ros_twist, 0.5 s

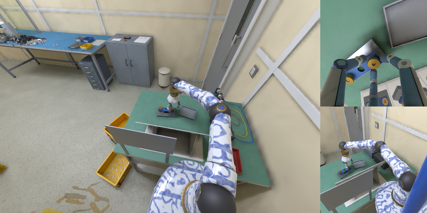R 621 188 71, 0 0 -100, -87 -49 0, 37, tips 0 -27 147, 23 13 147, -23 13 146. Base. Head 11 49. Camera 17 167 767, 65 13 -75, 20 -98 0

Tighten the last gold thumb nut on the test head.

twist: {linear: {x: 0.000, y: 0.000, z: -0.001}, angular: {x: 0.00, y: 0.00, z: -0.03}}
gripper: {position: 0.029}
thumb: {thumb_x: 0.000, thumb_y: 0.011, thumb_z: 0.001}
index: {index_x: -0.009, index_y: -0.004, index_z: 0.000}
middle: {middle_x: 0.004, middle_y: -0.004, middle_z: 0.002}
cmd_vel: {linear: {x: 0.000, y: 0.000}, angular: {z: 0.000}}
head: {pan: 0.00, tilt: 0.00}
